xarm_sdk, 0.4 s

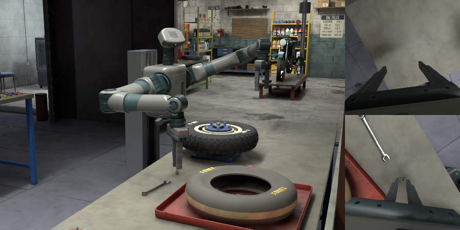R 418 -704 803, 0 0 -100, -71 71 0, 26. L 554 258 1015, 0 -1 -100, -24 -97 1, 114. Base. Camera 1076 -2225 1354, -40 89 -20, 91 41 0
right.set_servo_cartesian([418.4, -704.1, 803.4, 180.0, 0.2, -134.9])
right.set_gripper_position(175)
left.set_servo_cartesian([553.6, 257.8, 1014.8, 179.6, 0.0, -14.2])
left.set_gripper_position(756)
base.move(0.0, 0.0, 0.0)

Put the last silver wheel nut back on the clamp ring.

right.set_servo_cartesian([416.3, -702.9, 775.4, 180.0, 0.1, -134.9])
left.set_servo_cartesian([553.5, 257.9, 1014.8, 179.6, 0.0, -14.2])
base.move(0.0, -0.1, 0.0)
